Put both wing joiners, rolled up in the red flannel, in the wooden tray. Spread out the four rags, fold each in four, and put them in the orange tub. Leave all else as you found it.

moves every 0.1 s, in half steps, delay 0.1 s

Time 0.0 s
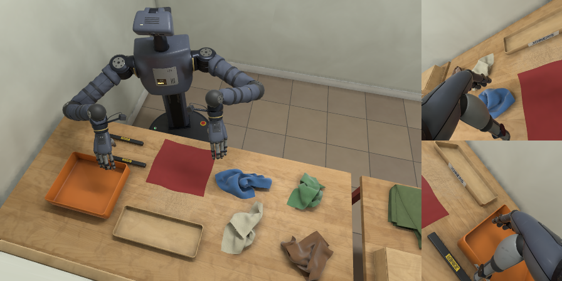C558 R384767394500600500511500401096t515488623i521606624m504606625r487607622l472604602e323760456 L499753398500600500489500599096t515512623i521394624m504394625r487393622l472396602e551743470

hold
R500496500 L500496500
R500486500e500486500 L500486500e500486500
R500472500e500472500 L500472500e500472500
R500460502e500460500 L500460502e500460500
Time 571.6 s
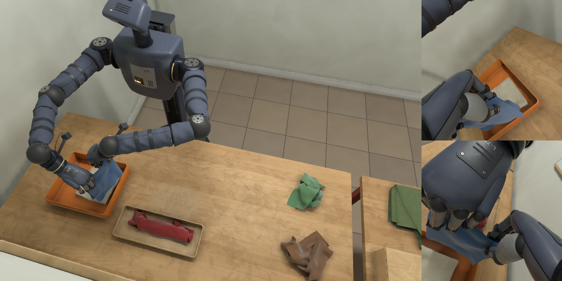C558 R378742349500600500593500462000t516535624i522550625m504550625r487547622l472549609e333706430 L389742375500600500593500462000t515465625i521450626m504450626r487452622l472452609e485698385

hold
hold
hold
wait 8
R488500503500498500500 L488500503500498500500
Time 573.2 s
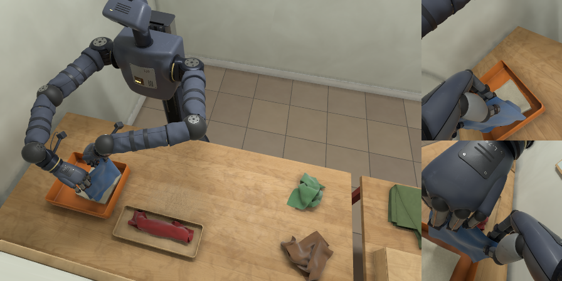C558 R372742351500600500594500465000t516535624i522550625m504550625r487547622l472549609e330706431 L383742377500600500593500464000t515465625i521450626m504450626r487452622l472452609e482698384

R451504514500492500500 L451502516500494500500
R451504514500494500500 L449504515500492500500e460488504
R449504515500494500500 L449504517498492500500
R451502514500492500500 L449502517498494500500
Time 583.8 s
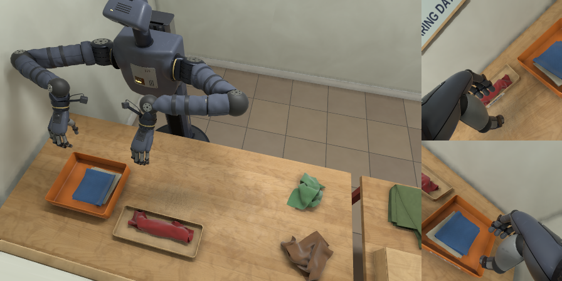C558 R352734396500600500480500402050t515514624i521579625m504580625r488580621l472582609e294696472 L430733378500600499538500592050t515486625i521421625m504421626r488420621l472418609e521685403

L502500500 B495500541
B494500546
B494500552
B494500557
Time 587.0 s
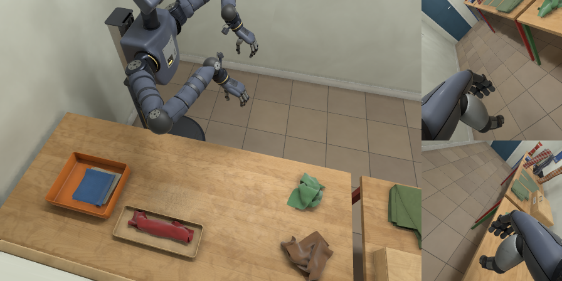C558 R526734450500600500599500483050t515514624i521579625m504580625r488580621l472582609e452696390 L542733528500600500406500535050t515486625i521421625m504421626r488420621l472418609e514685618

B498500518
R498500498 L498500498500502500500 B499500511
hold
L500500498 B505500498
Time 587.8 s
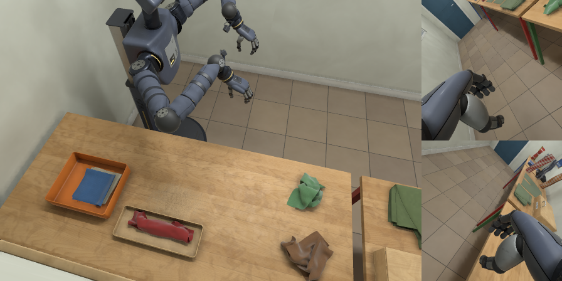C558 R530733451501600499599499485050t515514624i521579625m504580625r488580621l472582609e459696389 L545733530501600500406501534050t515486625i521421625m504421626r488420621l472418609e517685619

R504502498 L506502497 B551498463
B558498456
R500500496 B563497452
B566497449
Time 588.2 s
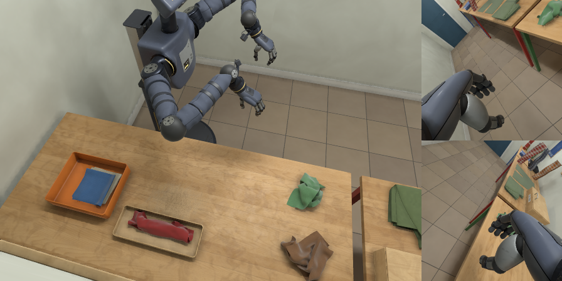C558 R543734433500600499597499474050t515514624i521579625m504580625r488580621l472582609e464696380 L566733509501600500410501544050t515486625i521421625m504421626r488420621l472418609e548685601

R502502496 B567497448
L500500498 B567497449
B565497449
B561497452
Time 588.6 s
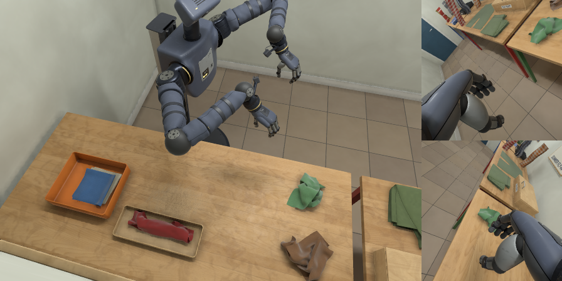C558 R555734405500600500591500459050t515514624i521579625m504580625r488580621l472582609e469696366 L590734477500600500418500558050t515486625i521421625m504421626r488420621l472418609e586685572

B556497456
B549498463
B540498470
B531499477
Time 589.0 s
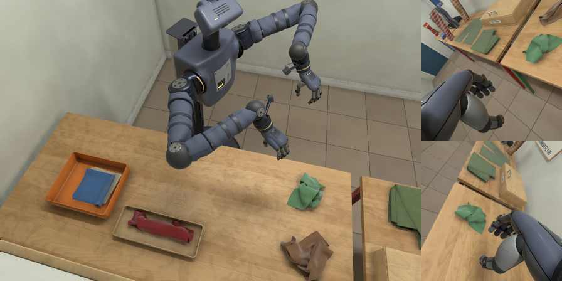C558 R562734381500600500585500447050t515514624i521579625m504580625r488580621l472582609e470696353 L606734447500600500427500568050t515486625i521421625m504421626r488420621l472418609e614685542

R497496506 B521499485
L497496506 B510499494
hold
hold
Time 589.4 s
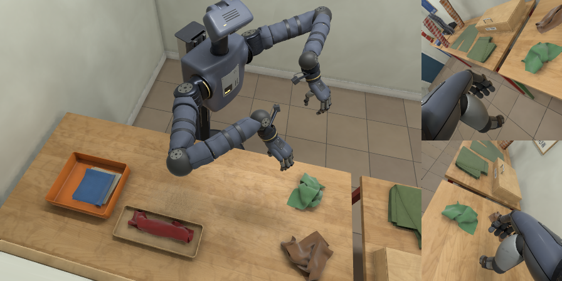C558 R564734371500600500582500443050t515514624i521579625m504580625r488580621l472582609e471696348 L612734435500600500430500572050t515486625i521421625m504421626r488420621l472418609e624685529

hold
hold
hold
hold
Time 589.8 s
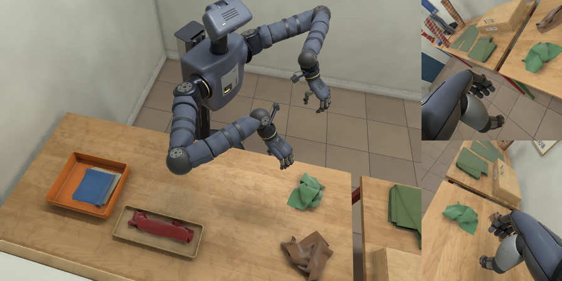C558 R563734372500600499582500443050t515514624i521579625m504580625r488580621l472582609e472696348 L611733436500600500430500572050t515486625i521421625m504421626r488420621l472418609e624685530

hold
hold
hold
B500500500
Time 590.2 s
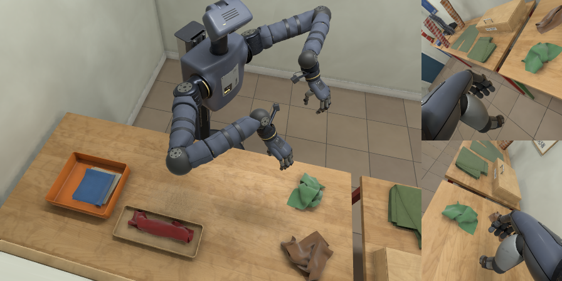C558 R563734372500600500582500443050t515514624i521579625m504580625r488580621l472582609e471696348 L611733436500600500431500572050t515486625i521421625m504421626r488420621l472418609e624685529

R500506500e500506500 L500506500e500506500
R500520500e500520500 L500520500e500520500
R500538500e500536500 L500538500e500536500
R500548500e500546500 L500548500e500546500
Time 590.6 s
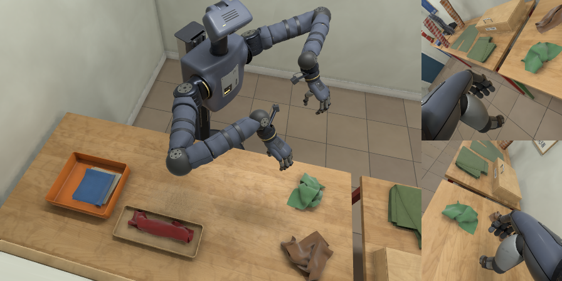C558 R563736372500600500582500443050t515514624i521579625m504580625r488580621l472582609e471698348 L611735436500600500431500572050t515486625i521421625m504421626r488420621l472418609e624687529

R500552500e500550500 L500552500e502550500
R500548500e500546500 L500548500e502546500
R500540500e500540500 L500540500e500540500
R500526502e500534502 L500526500e498534500
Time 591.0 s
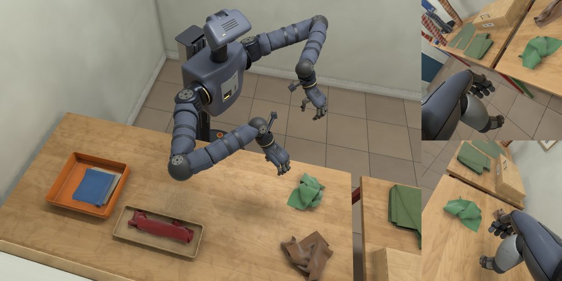C558 R563747372500600500582500443050t515514624i521579625m504580625r488580621l472582609e471708348 L611746436500600500431500572050t515486625i521421625m504421626r488420621l472418609e625697529

R500510502 L500510500
R500500500
hold
hold
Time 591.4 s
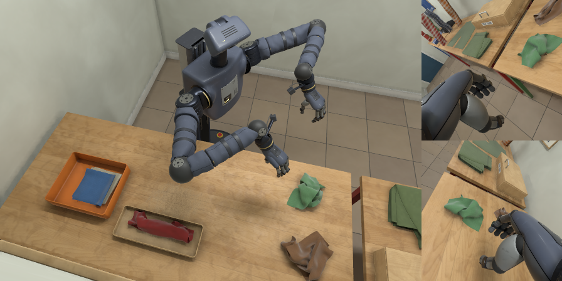C558 R563750372500600500582500443050t515514624i521579625m504580625r488580621l472582609e471712349 L611749436500600500431500572050t515486625i521421625m504421626r488420621l472418609e624702529

hold
R504504496500496500500t500502500r500496500l500497500 L503504490500508500500t500497500i500501500m500501500r500503500l500503500
R509506491500492500500t501506500i500497500m500499500 L508506479500516500500t500493500i500503500m500502500
R513508487500488500500t500503500m500497500r500497500 L511508469500522500500t500497500m500503500
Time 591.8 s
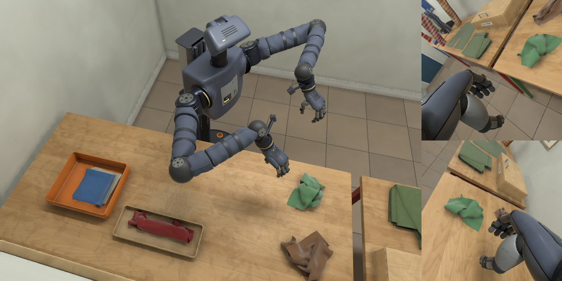C558 R564750371500600500583500444050t515515624i521579625m504580625r488579622l472581609e471712348 L611750435500600500432500573049t515485625i521421625m504421626r488421621l472419609e625702529

R517510484500486500500t500504500m500499500 L513510463500526500500t500495500i500503500
R519512482500484500500t500509499i500495500m500497500 L514510459500528500500t500501500i500501500
R519512484500482500500t500499500i500499500 L516510456500530500500
R519510484500482500500 L514512457498532500500
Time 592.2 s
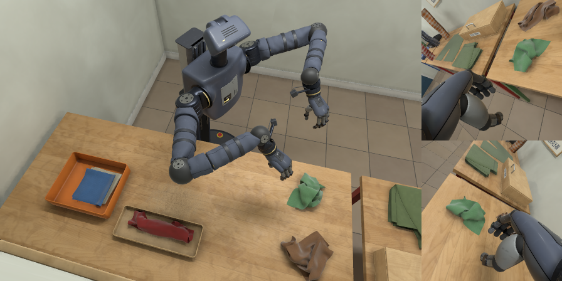C558 R567752368500600500588500453040t515521624i521575626m504578625r488576622l472579609e471714348 L614752427500600500447500585041t515480625i521424626m504424625r488423621l472421609e626704526

R521510482500484500500 L514510457498532500500
R521510482500484500500t500498500 L516510456500532500500e504506472
R519510482500482498500 L516512454500532500500
R519512482500482498500 L514512455498530500500
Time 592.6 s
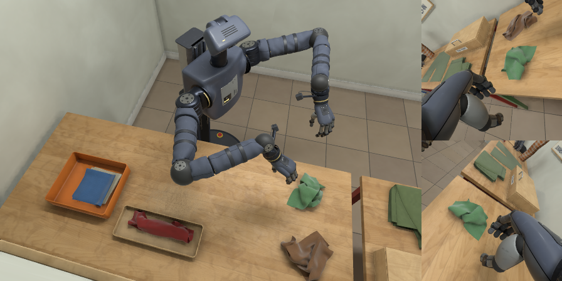C558 R571754364499600500593500464043t515518624i521575626m504576625r488576622l472579609e472716348 L617754418500600500469500595043t515482625i521424626m504424625r488423621l472421609e627707520

R519512482500484500500 L514510457498530500500
R521510484500484500500 L514512457500532500500
R521510482500484500500 L514514457500532500500
R519512482500482500500 L510516459498532500500
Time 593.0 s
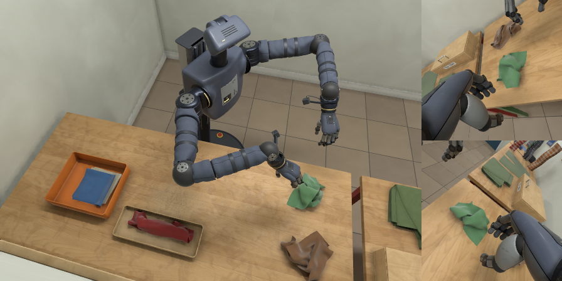C558 R576757361500600500597500477043t515518624i521575626m504576625r488576622l472579609e474718348 L621757408500600500492500600043t515482625i521424626m504424625r488423621l472421609e628710511

R519512482500482500500 L504518459498532500500
R519514484500484498500 L499522462500530498500
R519516486500484498500 L497526462500530498500
R519520486500482500500 L495528464500532500500
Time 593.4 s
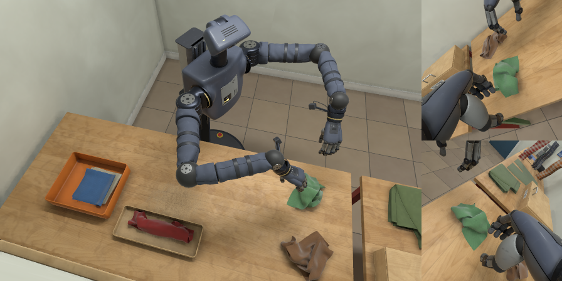C558 R580760357500600500599500489043t515518624i521575626m504576625r488576622l472579609e477720348 L622761399500600500515500599043t515482625i521424626m504424625r488423621l472421609e627716502

R521524488500482500500 L495528464500532500500e489526449
R521526488500484500500 L495526462500532500500e485522445
R519530490500484500500 L495526462500532500500e481522445
R519532492500484500500 L495528462500530500500
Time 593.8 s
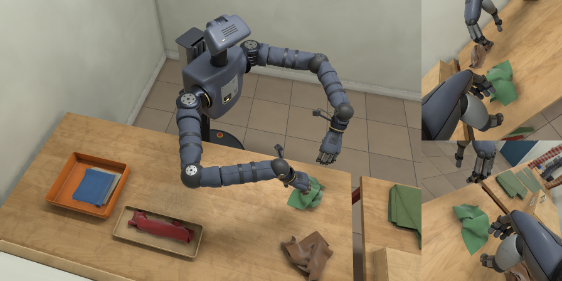C558 R584765354500600500600500503043t515518624i521575626m504576625r488576622l472579609e481723348 L621766391500600501538500592043t515482625i521424626m504424625r488423621l472421609e625722490

R519532492500482498500 L495526462498530500500
R521530492500482498500 L495526462498532500500
R519530490500484500500e524514504 L495526464500532498500
R517528492500486500500e522508504 L495524468500528498500
